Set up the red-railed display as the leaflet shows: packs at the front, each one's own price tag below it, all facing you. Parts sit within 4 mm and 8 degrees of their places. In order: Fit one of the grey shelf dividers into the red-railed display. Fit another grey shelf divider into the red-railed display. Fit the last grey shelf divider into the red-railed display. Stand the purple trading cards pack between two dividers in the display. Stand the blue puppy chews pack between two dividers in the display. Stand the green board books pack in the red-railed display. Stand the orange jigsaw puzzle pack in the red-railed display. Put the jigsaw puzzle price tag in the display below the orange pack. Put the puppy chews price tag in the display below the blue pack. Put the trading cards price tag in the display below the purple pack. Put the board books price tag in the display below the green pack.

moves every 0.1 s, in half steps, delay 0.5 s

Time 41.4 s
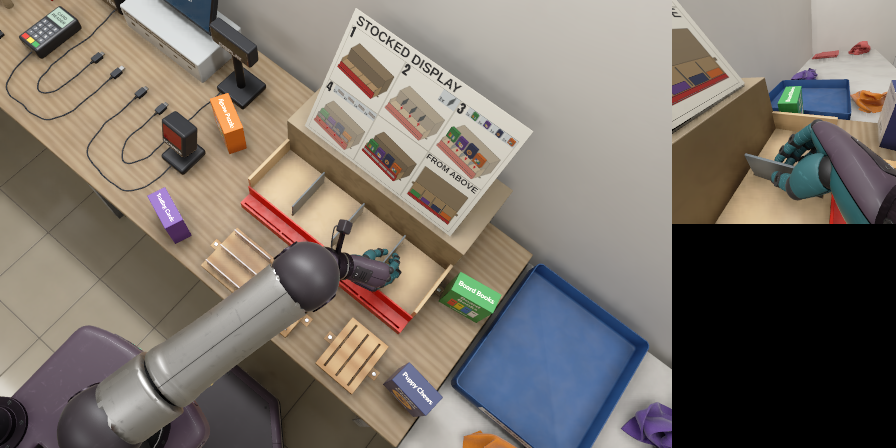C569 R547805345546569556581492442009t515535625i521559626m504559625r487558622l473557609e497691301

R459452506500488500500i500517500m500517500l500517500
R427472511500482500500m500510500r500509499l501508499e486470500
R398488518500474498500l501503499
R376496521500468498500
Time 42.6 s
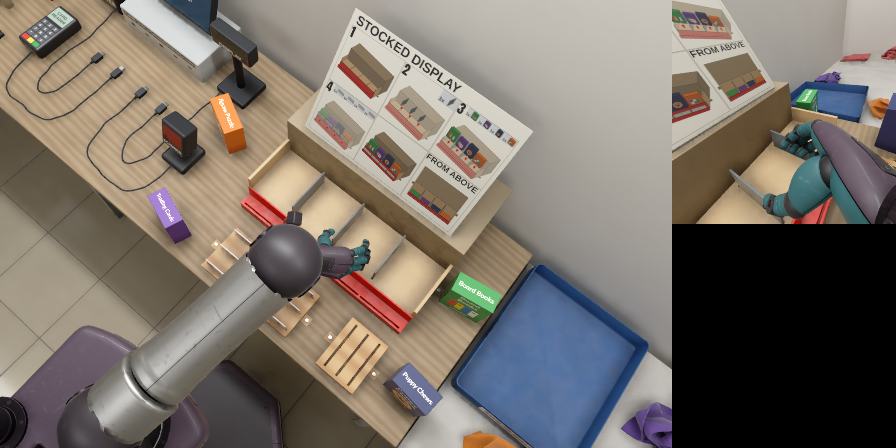C569 R519791351532569565593491464066t515506624i521587625m504588625r487588621l472590609e490677303

R364504523500464500500
R366504523500464500500
R366504523500464498500
R364504523500464500500
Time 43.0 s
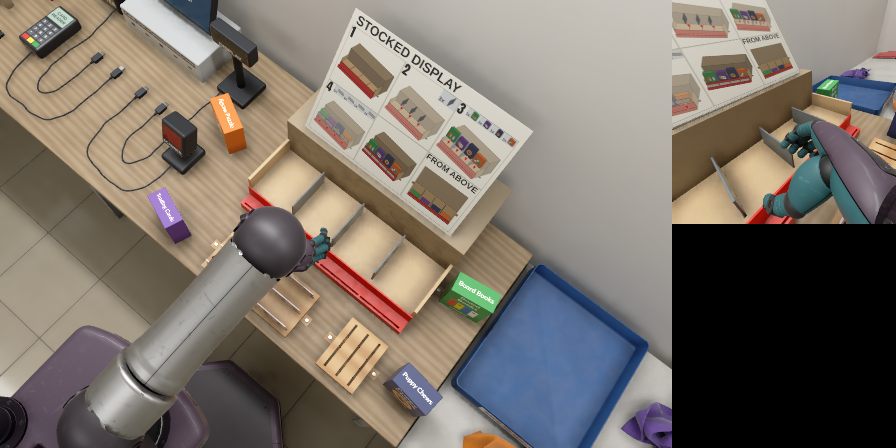C569 R495792356518569570598491484066t515506624i521587625m504588625r487588621l472590609e485679310

R364504523500464500500
R364504525500464500500
R364504525500464500500
R368504525500466498500e442516533
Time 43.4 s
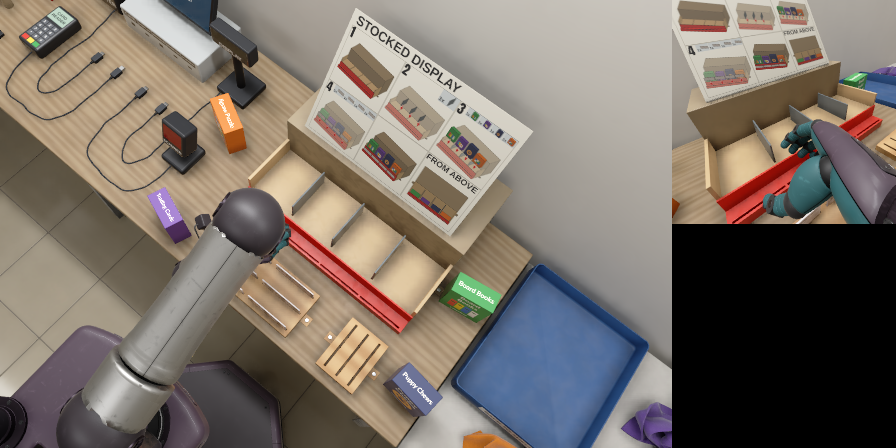C569 R471793360503570572599491505066t515506624i521587625m504588625r487588621l472590609e477682318

R370502522500466500500
R384504520500470500500
R403504517500474500500
R435504510500482500500
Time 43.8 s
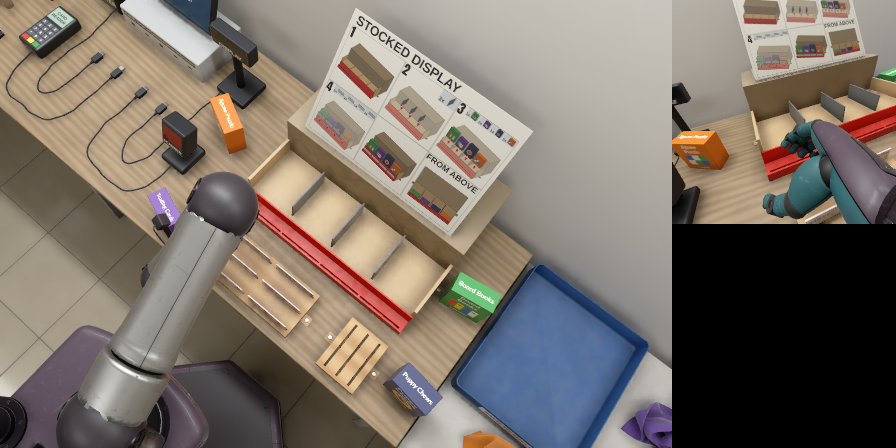C569 R447794365488570570596490526066t515506624i521587625m504588625r487588621l472590609e467686326

R466502503
hold
hold
hold
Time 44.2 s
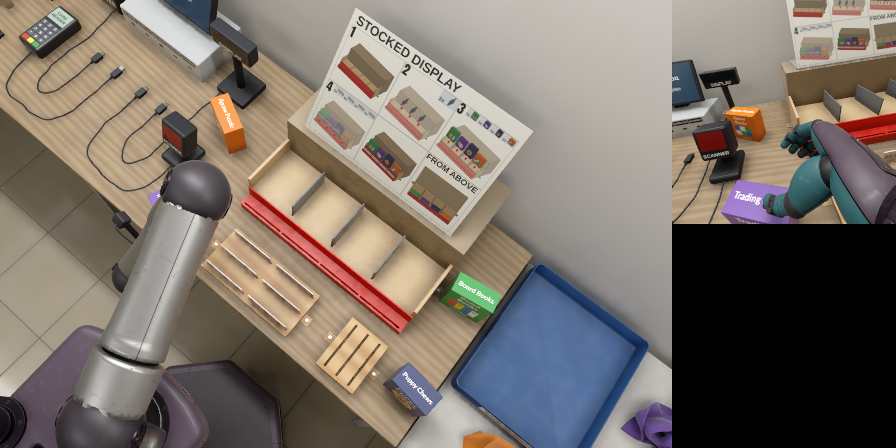C569 R424795370474570566589490545066t515506624i521587625m504588625r487588621l472590609e457689331

hold
hold
R501498494
hold
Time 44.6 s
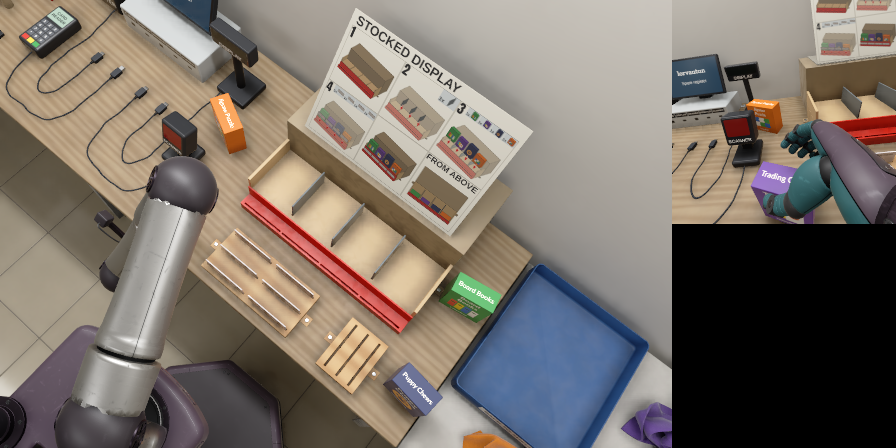C569 R416796371469570564585490552066t515506624i521587625m504588625r487588621l472590609e452690333

hold
hold
hold
hold
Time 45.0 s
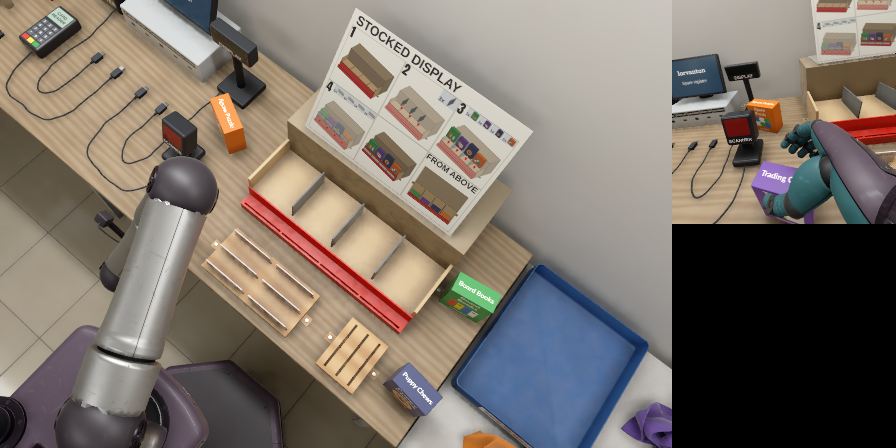C569 R416796371469570564585490552066t515506624i521587625m504588625r487588621l472590609e452690333

hold
R502520500500498500500
R505542503500496498500t500506500i500495500m500495500r500494500l500496500
R505556503
R502556502t500506500i500495500m500495500r500495500l500496500
R500548498t500505500i500495500m500495500r500495500l500496500
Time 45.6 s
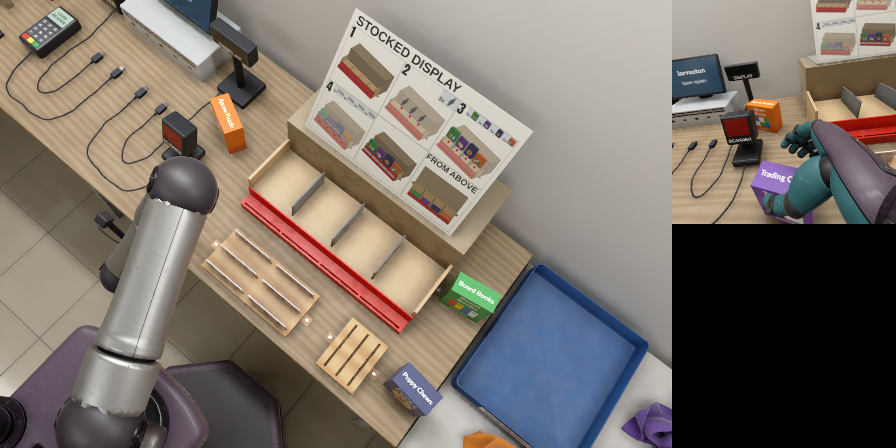C569 R416796371469570564585490552066t515506624i521587625m504588625r487588621l472590609e453690333

R501540496t500504500i500495500m500495500r500495500l500495500
R501526496t500504500i500495500m500495500r500495500l500496500
Rt500504500i500495500m500495500r500495500l500496500
Rt500504500i500495500m500495500r500495500l500496500
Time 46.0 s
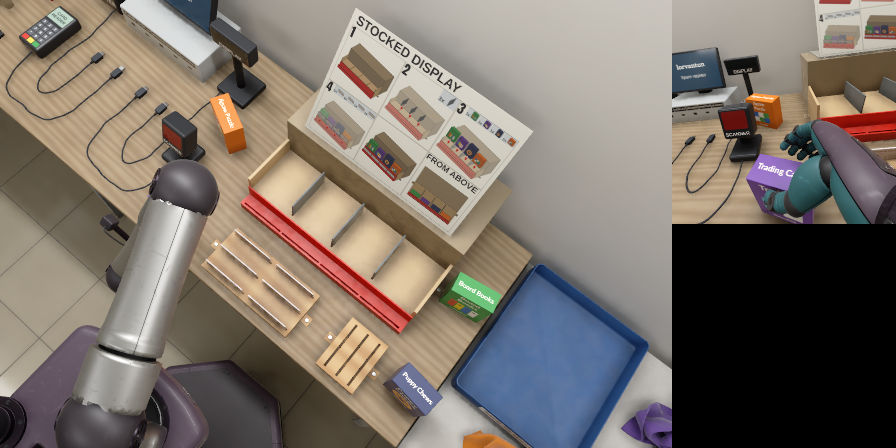C569 R416803372469571563584490553057t515511624i521583625m504583625r487582621l472586609e452694334

Rt500499500i500499500m500495500r500496500l500495500
Rm500495500r500496500l500496500
Rt500506499i500497499m500499499l500495500
Rt500515498i500493499m500499499
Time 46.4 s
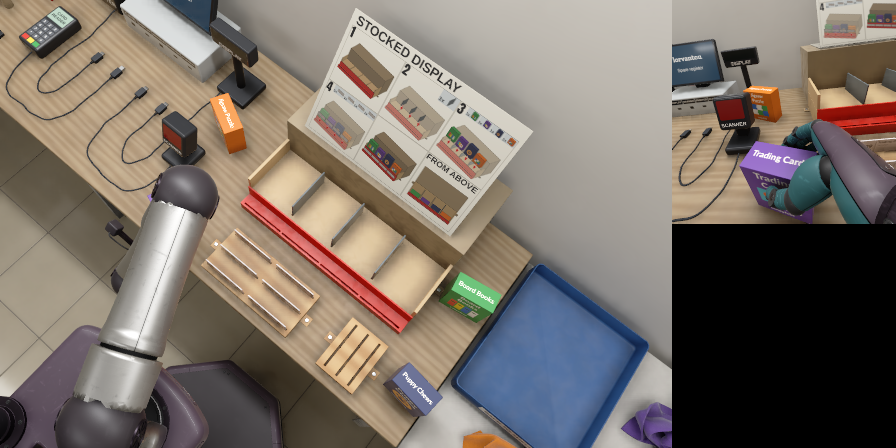C569 R416809372469571563584490553046t515516624i521577625m504577625r487577621l472580609e451702335

Rt501520497i500491499m500498499r500499500
R502486498m500497499
R504464497i500490498m500495499r500498500l500498500
R520442497502498500500
R546430495502494500500t500517497
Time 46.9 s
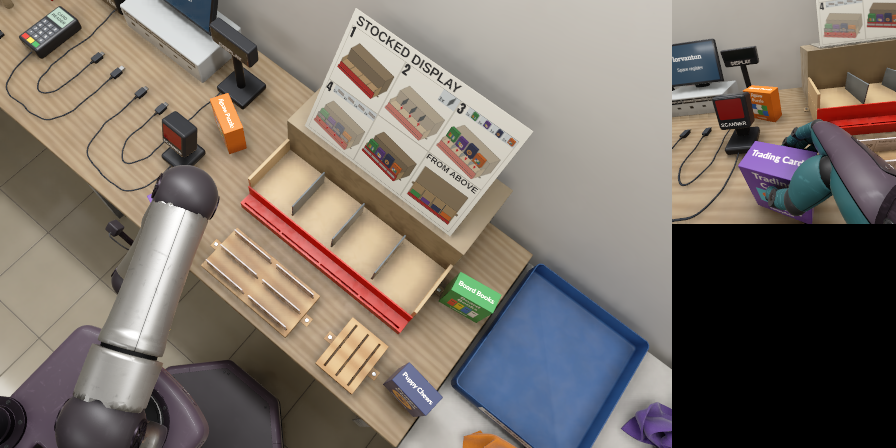C569 R416810372469571563584489553044t515515624i521575625m504573626r487572621l472574609e451702335

R578428494502492500500r500497499
R602432492500488502500
R618438492500488502500
R624442491500486500500
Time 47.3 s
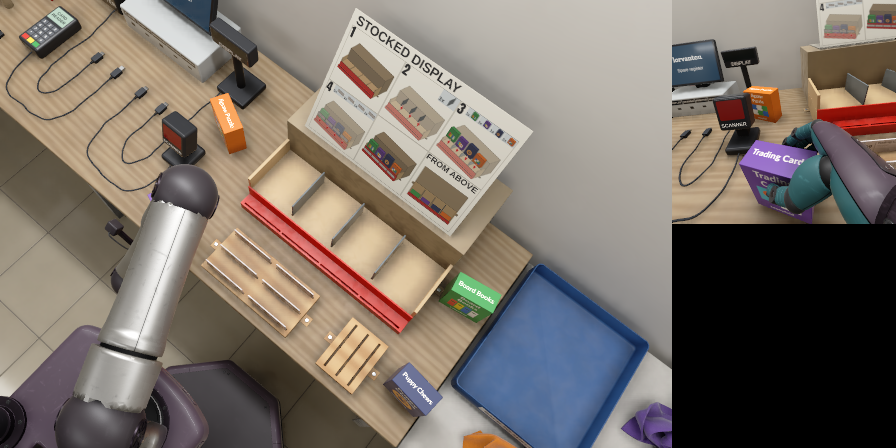C569 R416808372469571563584489553041t516518624i521575625m504574625r487572622l472572609e451700335

R626446490500486500500
R628446492500486500500
R628446492500488500500
R628444492500488500500
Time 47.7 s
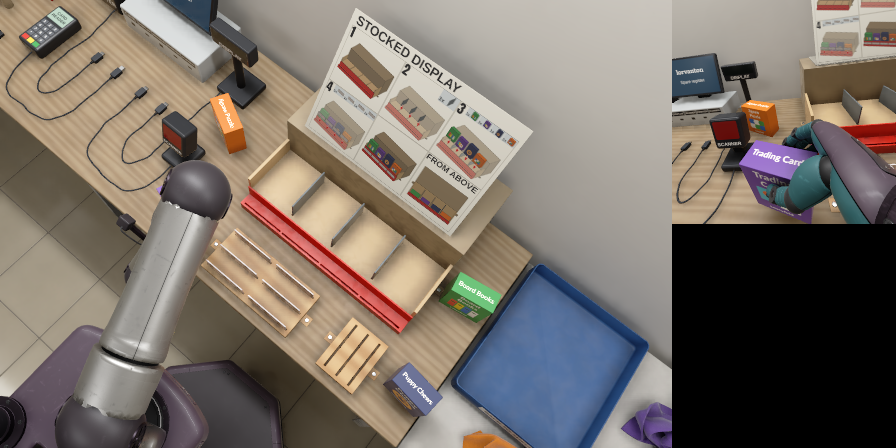C569 R427796371466570562582489557041t516518624i521574625m504573625r487571621l472571609e460686329

R628446492500486500500
R628446492500486500500
R630452490500486500500
R632456490500486498500
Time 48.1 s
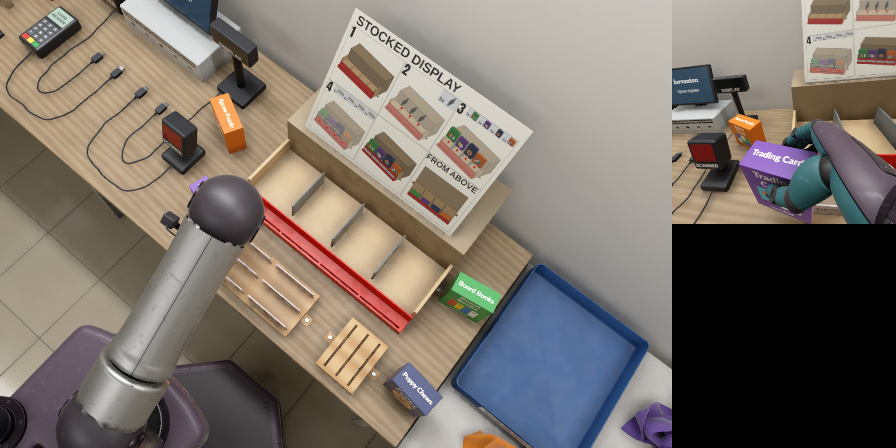C569 R448787370460570559577490563041t516518624i521574625m504573625r487571621l472571609e473672316

R632466490500486498500e543496428
R630480492500486500500
R616492492500488500500
R594500493500490500500
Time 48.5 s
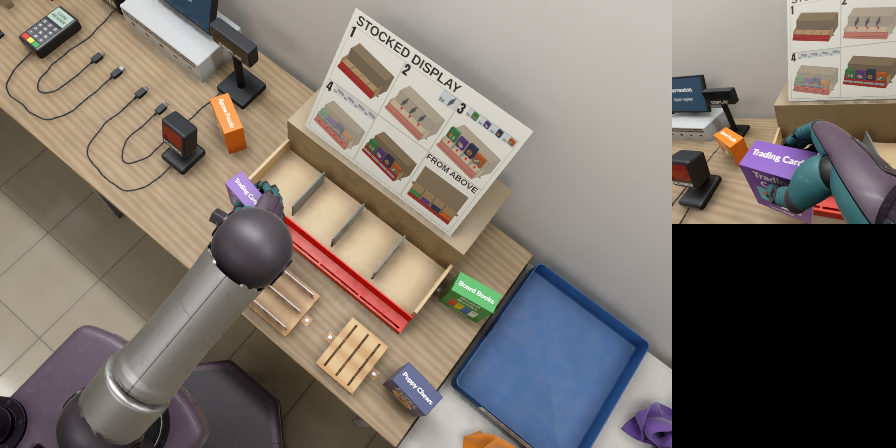C569 R470778369456570556572490569041t516518624i521574625m504573625r487571621l472571609e482662300

R562502494
R532502495
hold
hold
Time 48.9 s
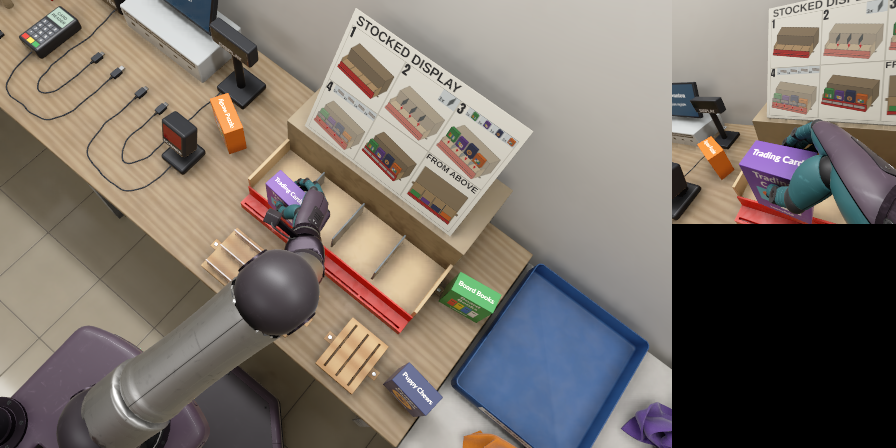C569 R492772368452570552566490575041t516518624i521574625m504573625r487571621l472571609e490660287

hold
hold
hold
R498498500
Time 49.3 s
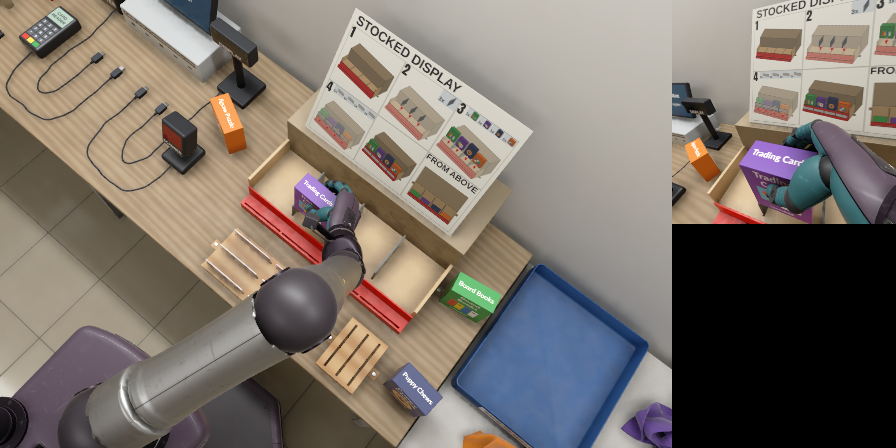C569 R505773367449570550562490578041t516518624i521574625m504573625r487571621l472571609e495663284

R496496503
hold
hold
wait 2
R497508496498496498500
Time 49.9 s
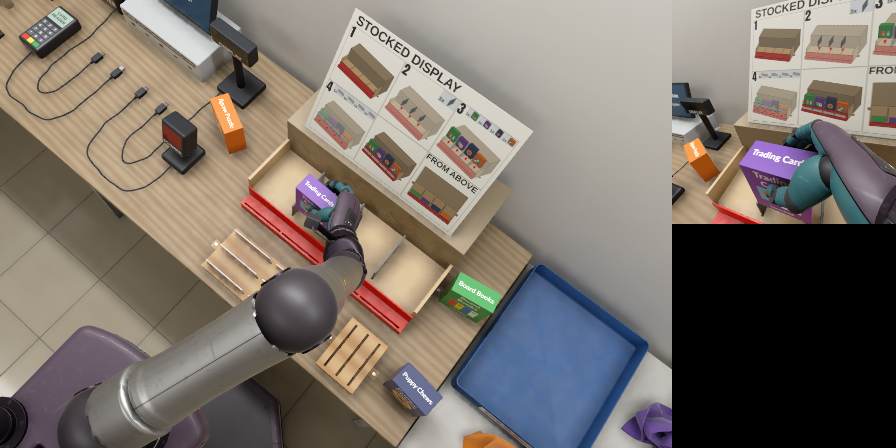C569 R506773367449570550562490578041t516518624i521574625m504573625r487571621l472571609e495664284

R497520494497494496500
R497540494497494496500
R499556496t499518496m501496499r501498500l501499500
R499570496
R500572498
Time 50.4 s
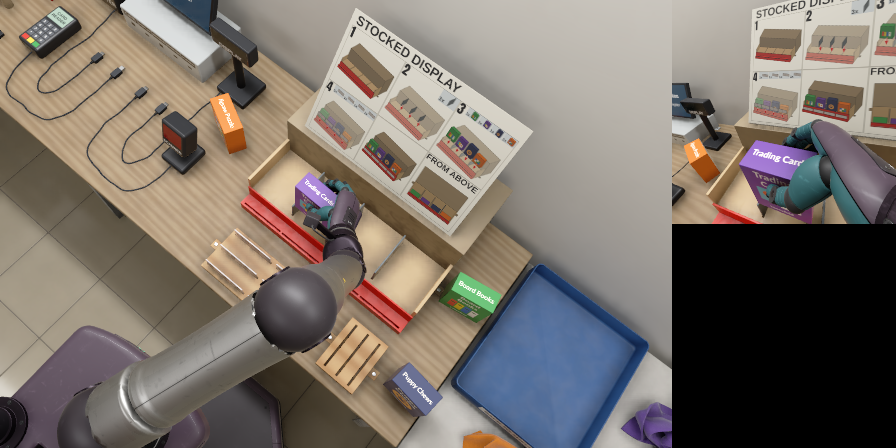C569 R505773368449570550562490578041t516518624i521574625m504573625r487571621l472571609e495663284

R498564498
R498552498
R498536498
R500524498
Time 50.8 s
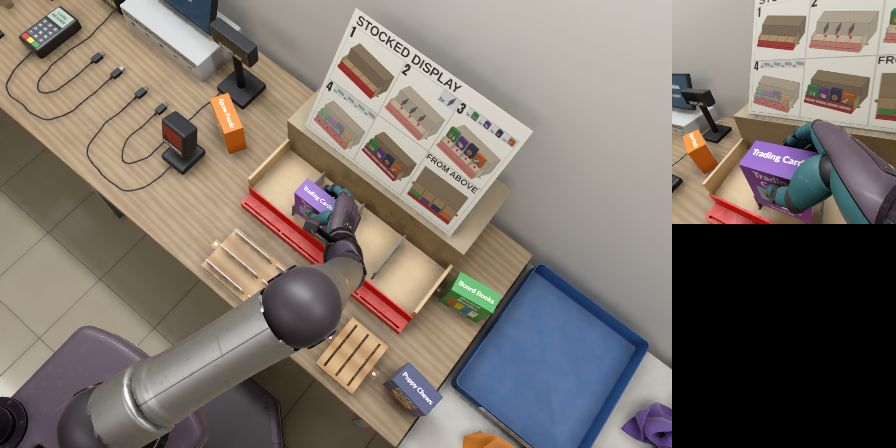C569 R505782367449572547560490580041t515518624i521574625m504573625r488572622l473571609e498670286

R500512498
hold
hold
Rt500514498i499493499m500497500l500499500
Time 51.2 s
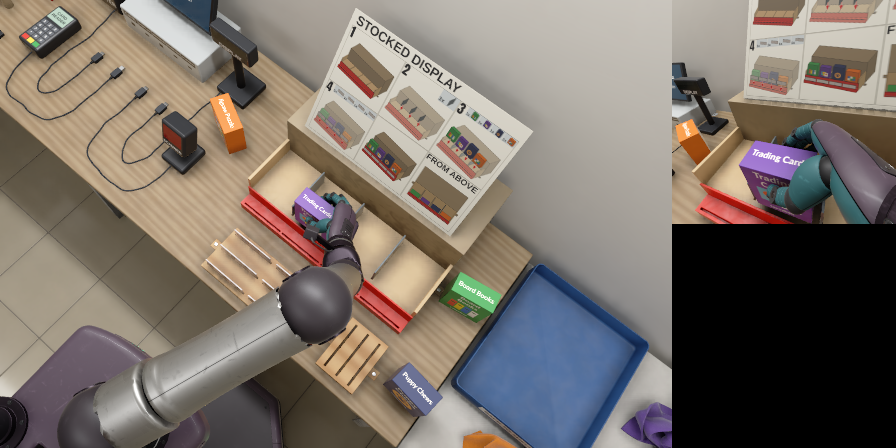C569 R505791367449572547560490580041t515518624i521574625m504573625r488572622l473571609e500677288

Rt500505500i500498500m500499500r500499500l500499500
Rt500499500i500501500m500501500r500501500l500501500
Rt500497500i500503500m500503500r500504500l500504500
R498500498t499496500i500504500m500505500r500505500l500505500
Rl500504500
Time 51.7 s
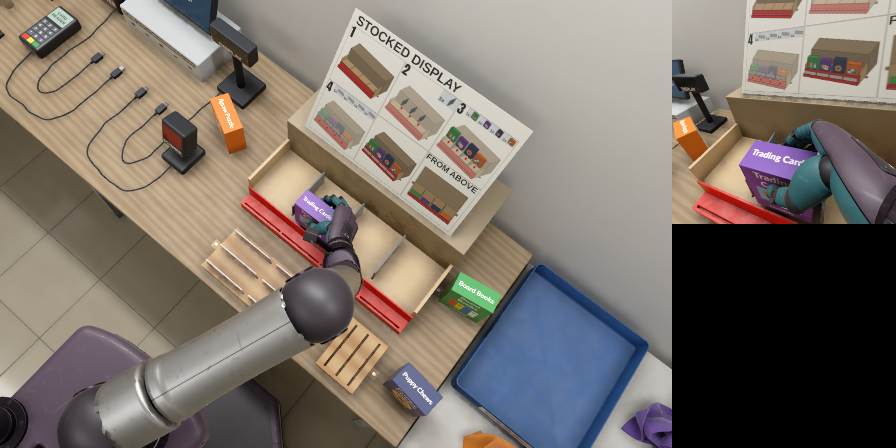C569 R505793367449572547560490580041t515518624i521574625m504573625r488572622l473571609e501680289

Rr500505500l500507500
Rt500500499m500501500l500506500
R500494498t500496500i500506500m500506500r500507500l500509500
R500478498t500495500i500507500m500507500r500506500l501505500
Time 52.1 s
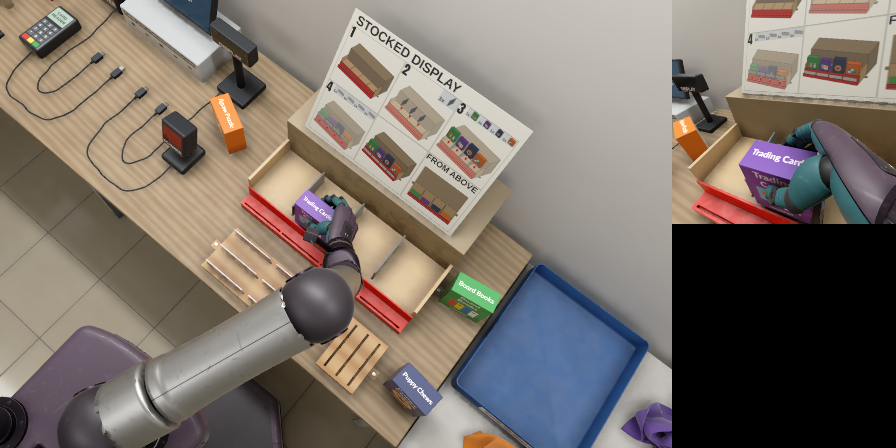C569 R505793367449572547560490580045t516516625i521576625m504575626r488573622l473572609e501680289

R500456498t500496500i500505500m500505500l500505500
R498436498t500492500i500508500m500508500r500508500l500508498
R499424496
R504434487499500494500
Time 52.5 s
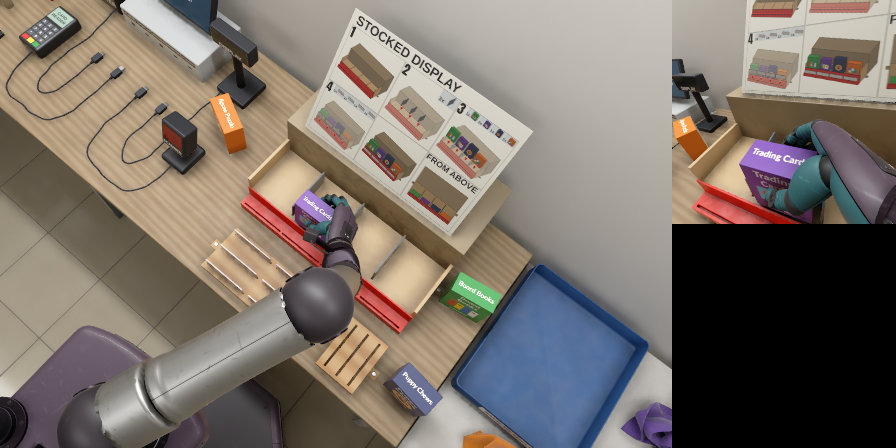C569 R505794367449572547560490580051t515513624i521579625m504579626r488579622l472580610e501680289

R512452474498502488500
R521476452494504477500
R530490435493508469500
R538502419492510461500
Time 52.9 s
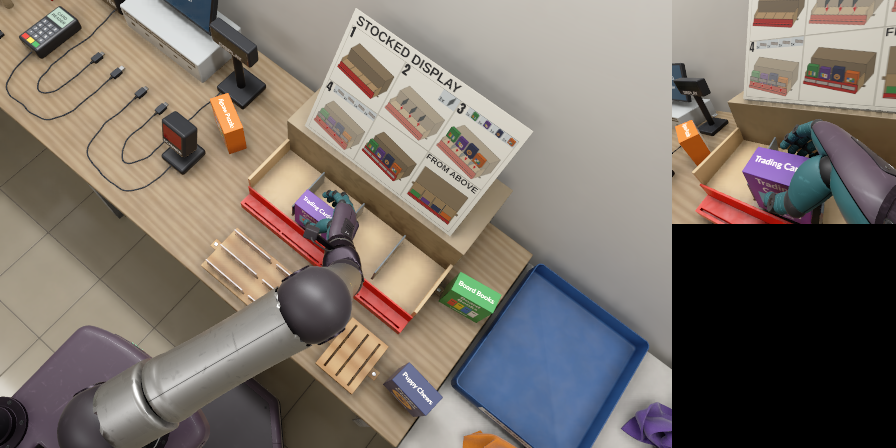C569 R505788367449572547560490580064t515507624i521586625m504586626r488587622l472589609e500675288

R543506410489512457500
R548510405487514457500
R548510403483514458500
R548512403481516458500
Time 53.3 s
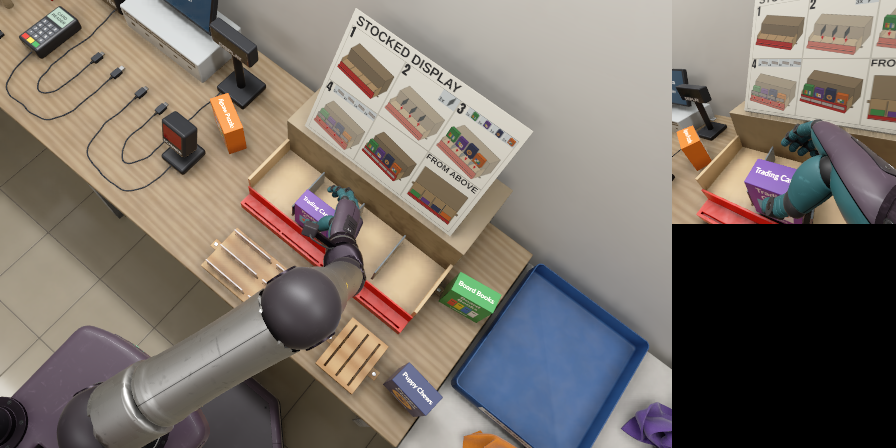C569 R507779363454576547560487579074t515502624i521591625m504591626r488591622l473593608e496666285

R547512402479516459500
R549514401478518461500
R551514401476518461500
R551514401474520464500
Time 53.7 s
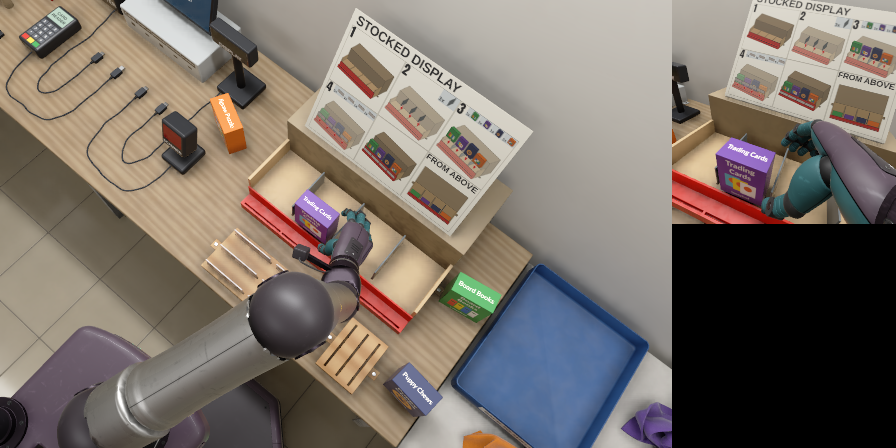C569 R515780349477587544561477576074t515502624i521591625m504591626r488591622l473593608e493660282

R551514401472520466500
R552516403471520468500
R552516403469518468500
R552516405465518471500
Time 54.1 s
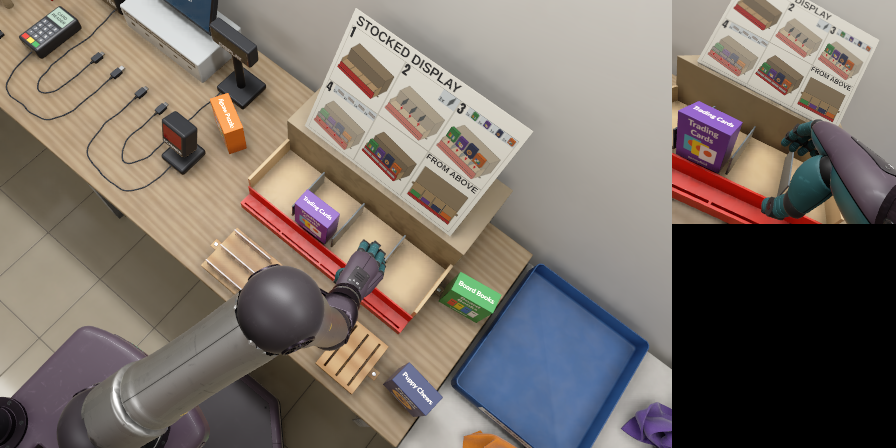C569 R525782332503594535562471573074t515502624i521591625m504591626r488591622l473593608e490658283

R552514405463518473500
R551516409462518476500
R551514411462516476500
R551516411460514476500
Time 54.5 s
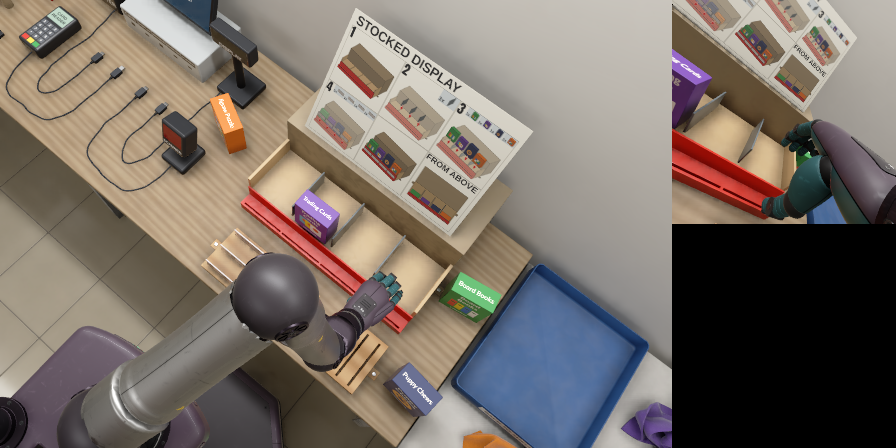C569 R535785314525595518564470570074t515502624i521591625m504591626r488591622l473593608e489659287

R549516413458514478500
R548516416458512480500
R545516422461512482500
R537518436466508487500
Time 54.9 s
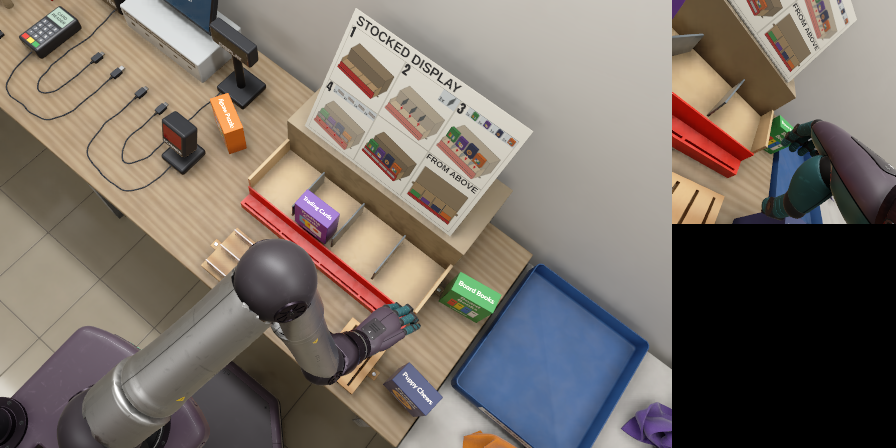C569 R544788297541591495567474569074t515502624i521591625m504591626r488591622l473593608e489663293

R529520451472506490500
R516514471
hold
R499500494498500498500
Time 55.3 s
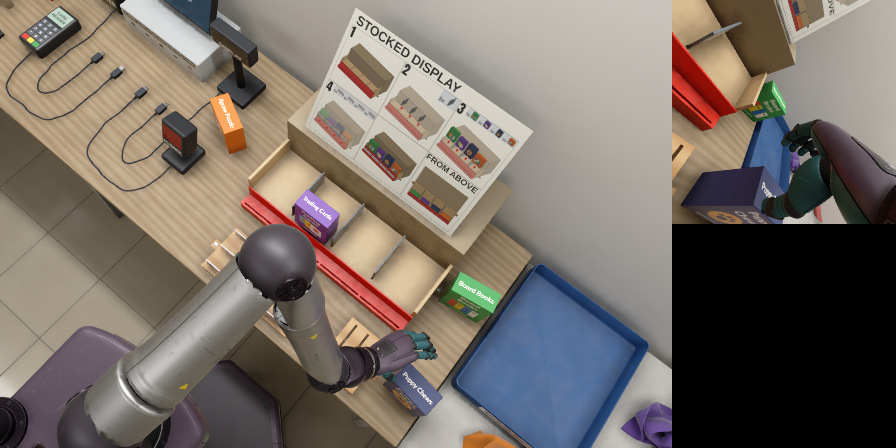C569 R555791280551579468570483569074t515502624i521591625m504591626r488591622l473593608e489673303

hold
hold
hold
R498518498
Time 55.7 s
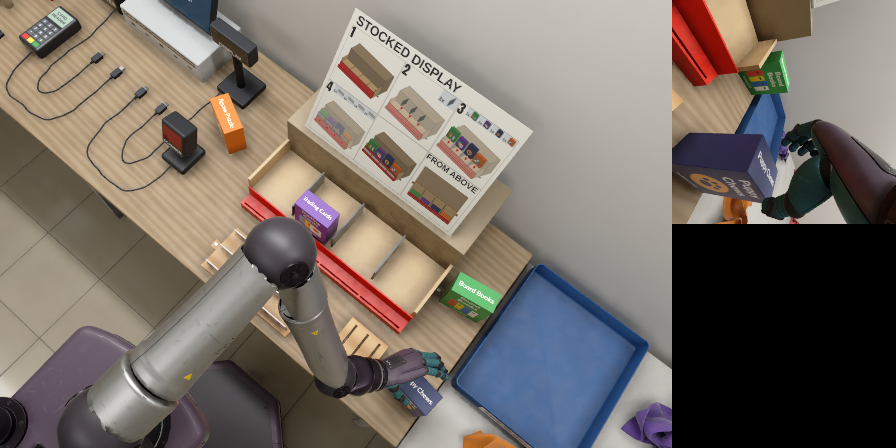C569 R559793272554571455572489569074t515502624i521591625m504591626r488591622l473593608e489680306

R495536497500502500500t500505500i500495500m500495500r500496500l500492502
R495546497l500491502
R495542497i500495500m500495500r500496500l500492501
R497536496t500504500i500495500m500495500r500496500l500496500
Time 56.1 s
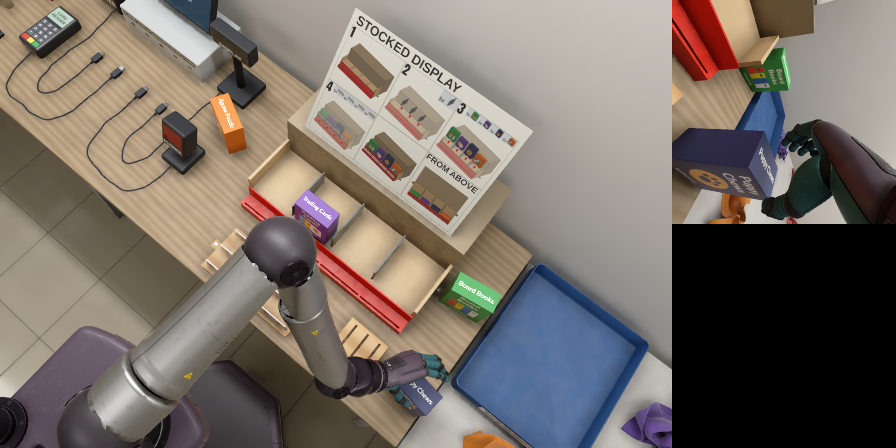C569 R559793271555570454572489569074t515502624i521591625m504591626r488591622l473593608e489680307

R498532498t500504500i500495500m500495500r500495500l500496500
R498522498t500504500i500495500m500495500r500495500l500496500
Rt500504500i500495500m500495500r500495500l500496500
Rt500504500i500495500m500495500r500495500l500496500
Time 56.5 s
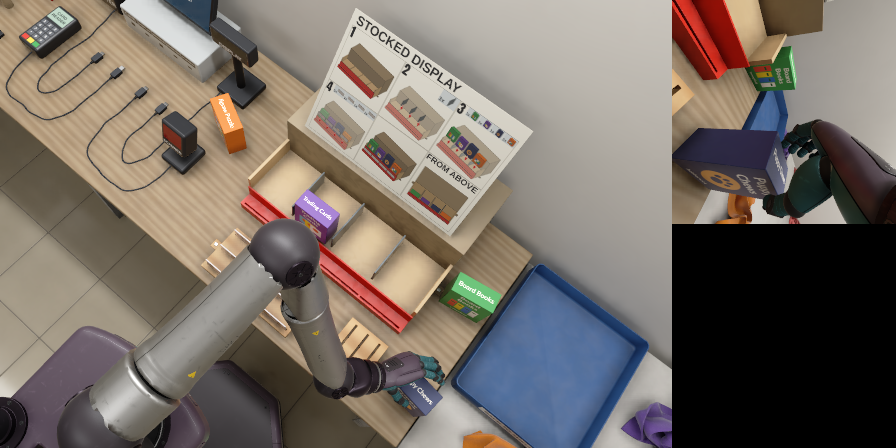C569 R559799271554570454572489569066t515506624i521587625m504587626r488588622l473585610e490685308

Rt500504500i500495500m500500499r500495500l500496500
Rt500499500i500495500r500500499l500496500
Rt500506500i500498500m500498500r500499500l500498500
Rt501513499i500495500m500495500
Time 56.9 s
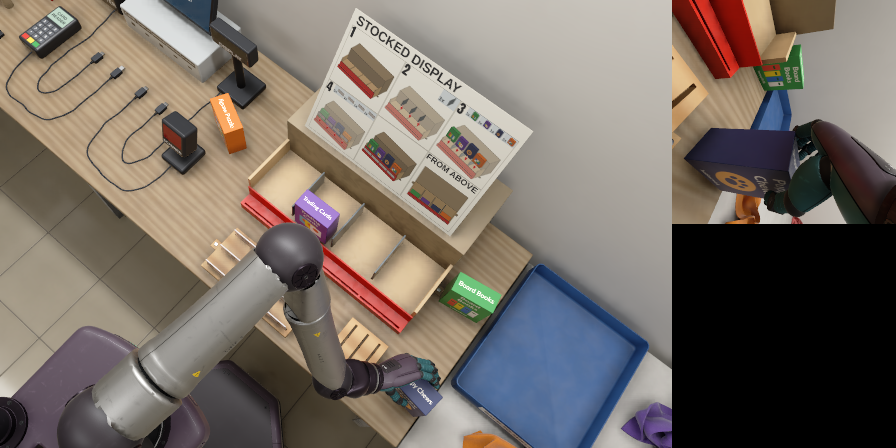C569 R559804271554570454572489568056t515510624i521581625m504581626r488583622l473580609e492690308

Rt501519497i500492498m500494499r500498500
Rr500497499
Rt501518497i499489498m500492498l500498500
R500498498m500492499
Rm500493499
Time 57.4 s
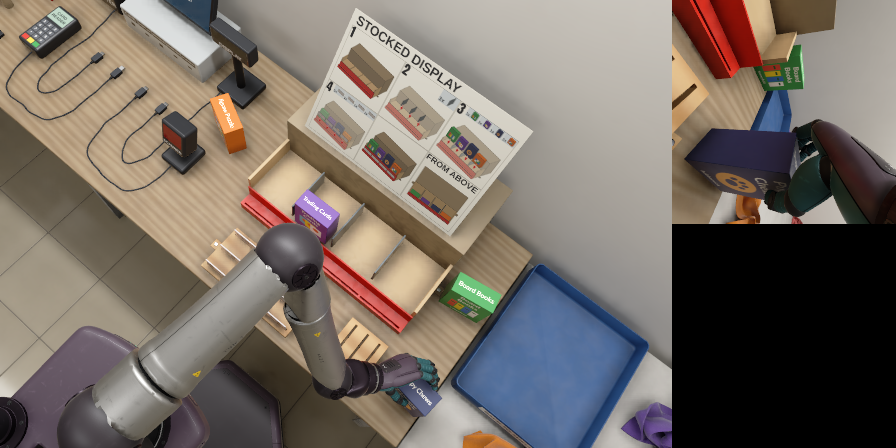C569 R559804271554570454572489568052t515511625i521577626m504580625r488580621l473575609e492691308

R502500498
hold
R500500498
hold
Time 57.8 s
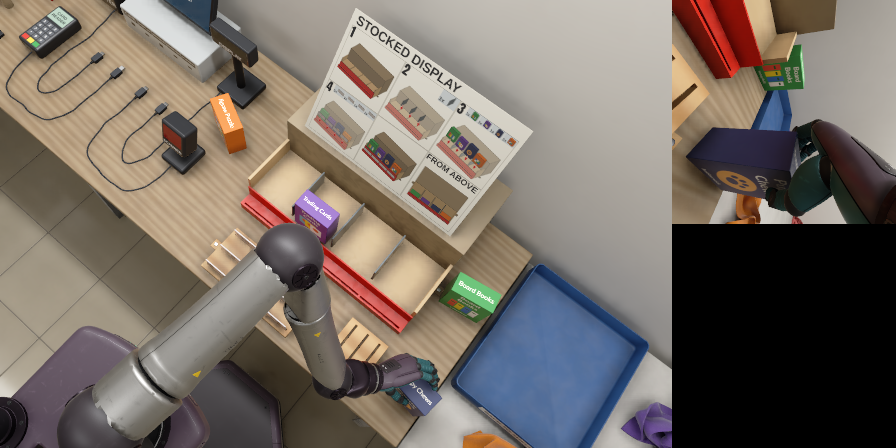C569 R559804271554570454572490568049t515514624i521577625m504578625r488580621l473574609e492691308

hold
R495480505
R488460514502498498500
R475436534503496495500t499518498i500490499
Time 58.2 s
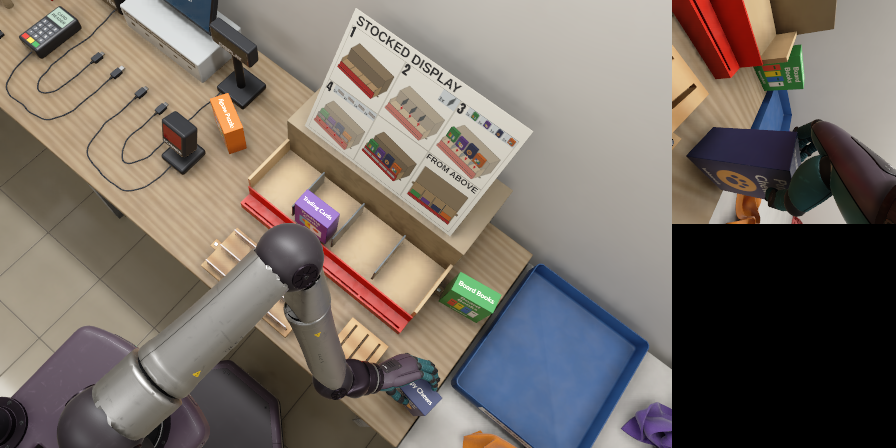C569 R559804271554570454572489569049t515514624i521577625m504578625r488579621l472573609e492691308

R458424555505496495500
R441422578505496493500
R429430592505496493500
R420438597505498493500t498518497r500498500
R416442598503498495500
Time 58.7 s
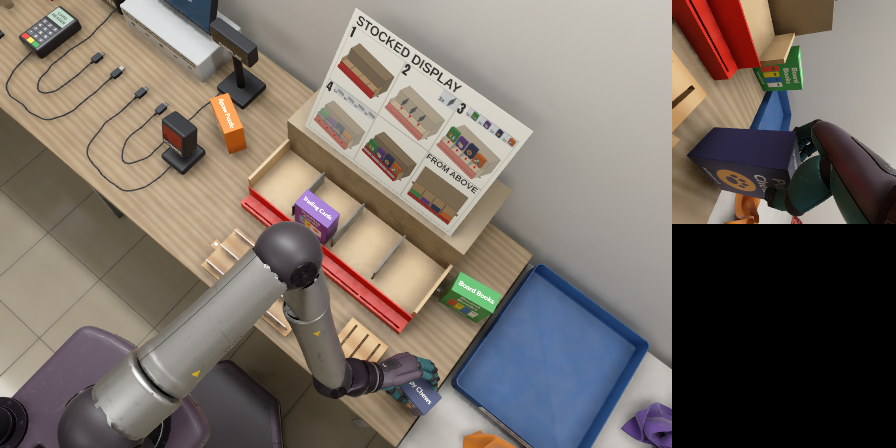C569 R559802272554570454572489569049t516514624i521577625m504578625r488579621l472573609e491688309

R414440594502498498500
R413436591500496498500
R415432588498496500500
R421426589496494503500
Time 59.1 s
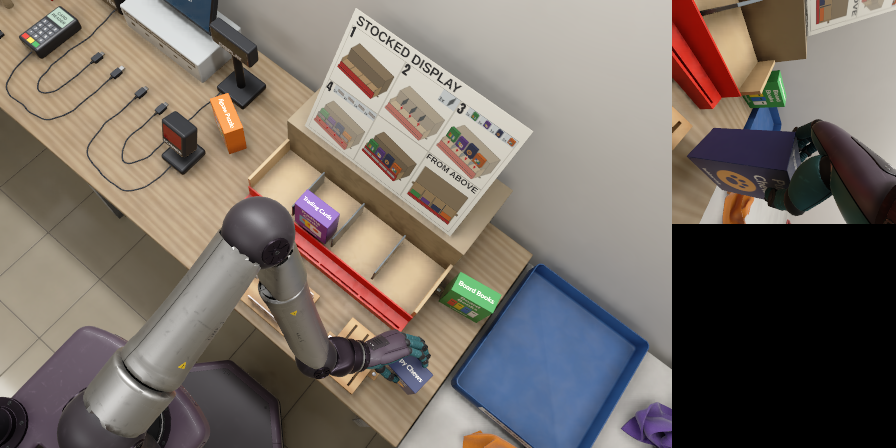C569 R550790284558570458570485570049t516514625i521577626m504578625r488579621l472573609e479677314

R434424595495494505500
R451424603495492507500
R477430613495492507500
R500438619495492505500
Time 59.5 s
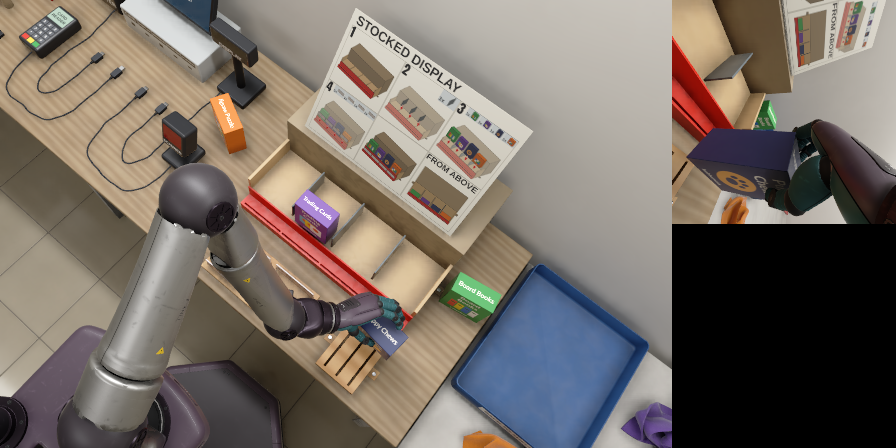C569 R536780301560569459568482571049t515513625i521576626m504578625r487579621l472573609e460666320

R517446623495492505500
R525452620495490505500
R526460601
R522468576498494502500t498518497
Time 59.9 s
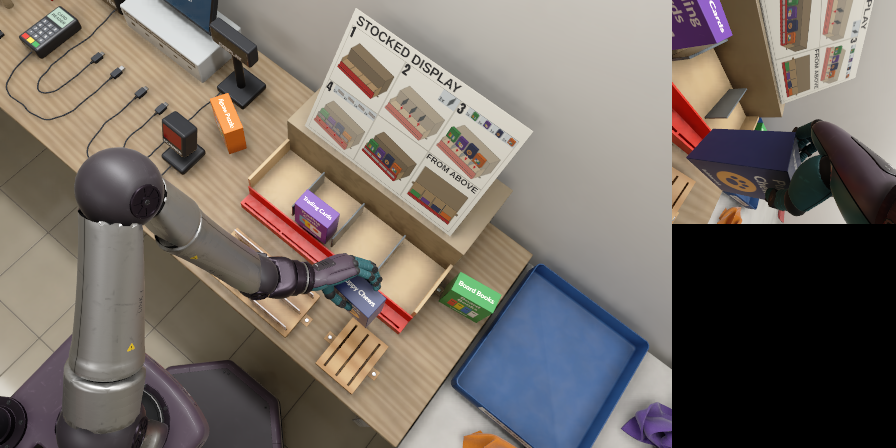C569 R524767317560569460566486574049t515513625i521576626m504578625r487579621l472573609e440653317

R513480543500496500500
R507488517
hold
hold
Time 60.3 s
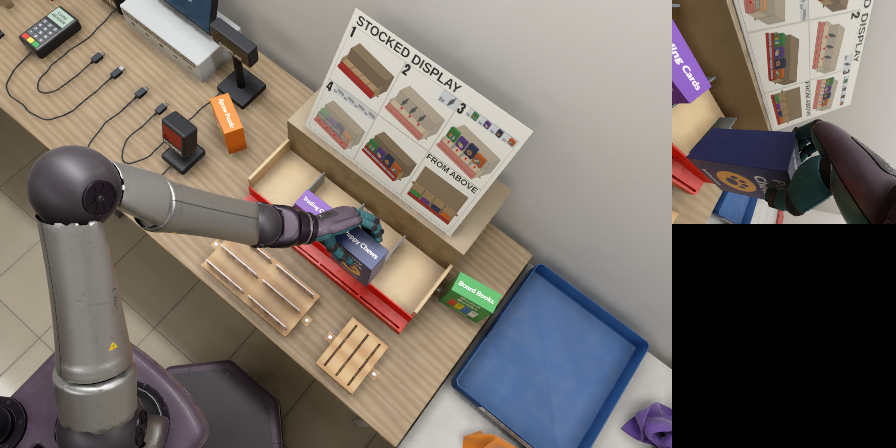C569 R526758338559570460563490577049t515513625i521576626m504578625r487579621l472573609e430652316

hold
hold
hold
R501498494
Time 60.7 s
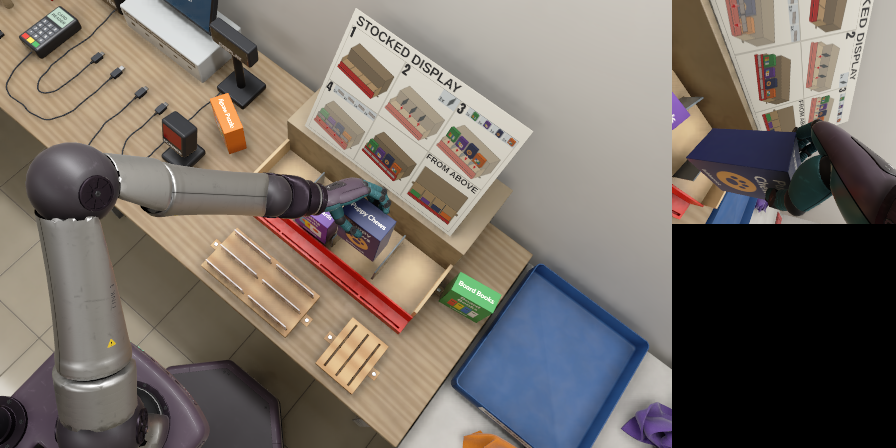C569 R529754349560570461561492579049t515513625i521576626m504578625r487579621l472573609e429653317

hold
R501498494
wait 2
R502512498500502502500
R502528500503504504500
